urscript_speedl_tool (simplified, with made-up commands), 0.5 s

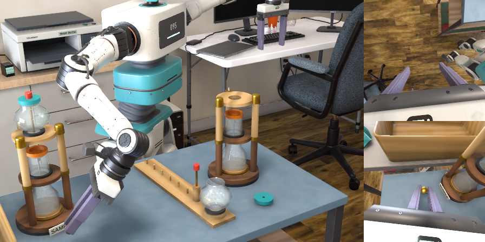R -285 708 1052, -62 77 -15, -24 0 97, 21. L 351 521 2034, 0 100 1, -85 0 -53, 100. Base. Camera 779, -1 39 92, 100 2 0

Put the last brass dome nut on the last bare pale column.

right: speedl(in_tool([-0.081, -0.023, -0.225, 0.32, 0.01, -0.39]), a=5)
right: rq_move(228)
left: speedl(in_tool([0.000, 0.000, 0.000, 0.00, 0.00, 0.00]), a=5)
left: rq_move(57)
set_base([0.000, 0.000, 0.000])
